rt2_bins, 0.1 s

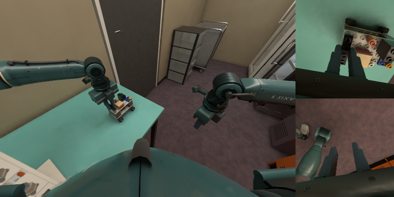R 320 -242 113, 0 -1 -100, 56 -83 1, 30. L 439 165 117, 1 0 -100, 77 -64 1, 15. Base. Head -3 46. Camera 110 -4 498, 70 -4 -72, -5 -100 0

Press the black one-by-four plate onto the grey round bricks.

0 128 128 128 128 128 128 186 128 128 127 128 128 128 255 128 128 128 128 128
